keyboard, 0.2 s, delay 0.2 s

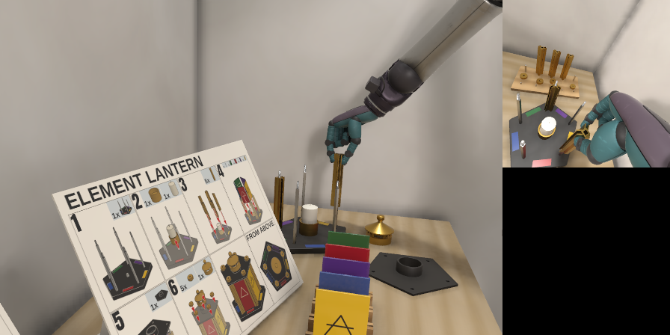R 214 264 1083, -14 98 -15, -78 -2 62, 6, tips 18 31 124, 16 60 125, 7 45 63, -10 43 56, -22 42 51. Base. Camera 1255, 1 26 97, 100 -3 0

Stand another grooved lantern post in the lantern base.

> f15 x6
